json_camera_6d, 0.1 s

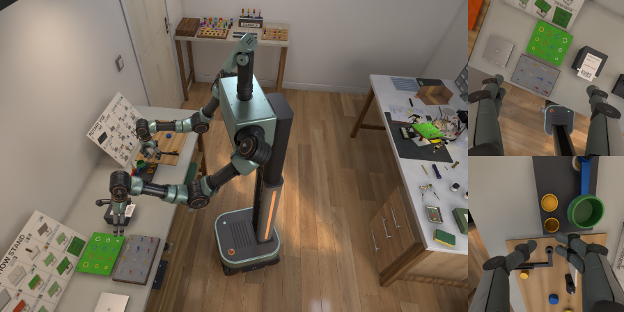R -494 3 1712, 4 69 73, -98 -13 17, 28, tips 0 -23 145, 12 22 147, -12 22 147. L -483 259 1185, -29 68 67, -24 -73 64, 126, tips 0 75 145, 12 -74 147, -12 -74 147. Base. Camera 1384, 0 -66 -75
{"right": {"position": [-0.494, 0.003, 1.712], "rotation": [-0.206, 0.717, -0.666, -0.978, -0.126, 0.167], "gripper": 0.028, "thumb": [0.000, -0.023, 0.145], "index": [0.012, 0.022, 0.147], "middle": [-0.012, 0.022, 0.147]}, "left": {"position": [-0.483, 0.259, 1.185], "rotation": [-0.929, -0.025, -0.370, -0.236, -0.730, 0.641], "gripper": 0.126, "thumb": [0.000, 0.075, 0.145], "index": [0.012, -0.074, 0.147], "middle": [-0.012, -0.074, 0.147]}, "base": [0.000, 0.000, 0.000]}

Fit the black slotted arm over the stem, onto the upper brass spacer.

{"right": {"position": [-0.487, -0.006, 1.744], "rotation": [0.081, 0.735, -0.673, -0.997, 0.072, -0.042], "gripper": 0.028, "thumb": [0.000, -0.024, 0.145], "index": [0.012, 0.023, 0.147], "middle": [-0.012, 0.022, 0.147]}, "left": {"position": [-0.483, 0.258, 1.185], "rotation": [-0.929, -0.026, -0.370, -0.236, -0.729, 0.642], "gripper": 0.126, "thumb": [0.000, 0.075, 0.145], "index": [0.012, -0.074, 0.147], "middle": [-0.012, -0.074, 0.147]}, "base": [0.000, 0.000, 0.000]}
